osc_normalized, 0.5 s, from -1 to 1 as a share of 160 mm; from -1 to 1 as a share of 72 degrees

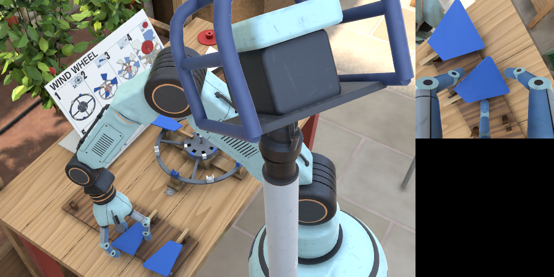R 344 208 48, -34 3 -94, 83 48 -29, 82, tips 0 -49 146, 42 24 146, -43 24 147. Base. Camera -193 621 1157, 37 -54 -75, -84 -55 -2

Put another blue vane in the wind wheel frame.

[-0.007, 0.003, -0.008, 0.000, 0.000, 0.012, 0.04, 0.000, 0.053, 0.000, -0.039, -0.025, 0.000, 0.043, -0.024, 0.000, 0.000, 0.000, 0.000]
